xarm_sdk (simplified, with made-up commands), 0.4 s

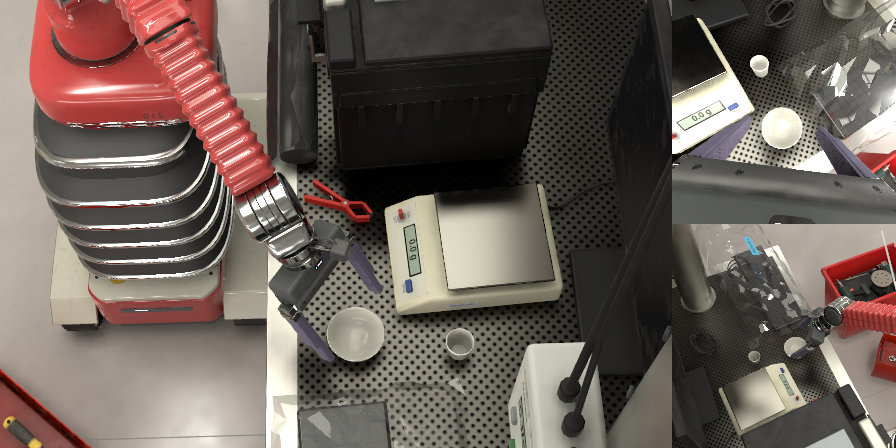R 628 447 90, 26 38 -89, 82 -58 -1, 122. Camera 1271 473 1696, -45 -2 -89, 2 100 -4
arm.set_servo_cartesian([628.5, 446.8, 90.1, -179.6, -27.3, 54.5])
arm.set_gripper_position(810)

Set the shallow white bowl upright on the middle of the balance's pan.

arm.set_servo_cartesian([632.2, 453.2, 63.8, -179.6, -27.3, 54.5])
